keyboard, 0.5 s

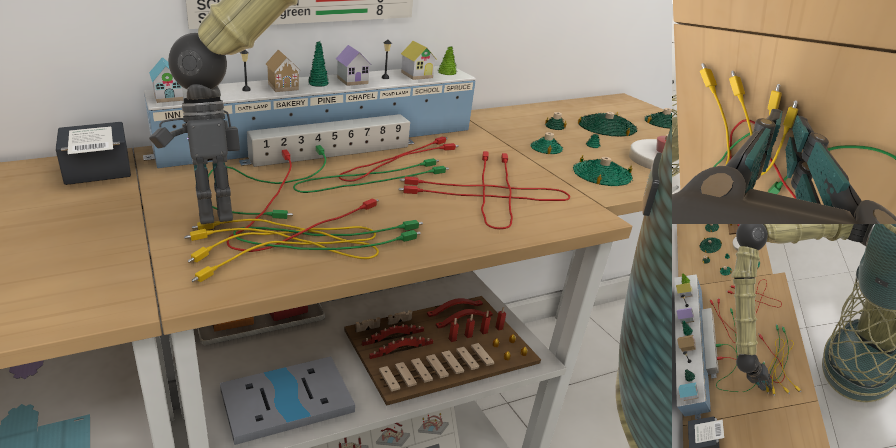R -187 465 830, 8 96 -25, -25 27 93, 18. Camera 1299, 1 51 86, 100 -2 0

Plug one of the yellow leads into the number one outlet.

> f11 w6
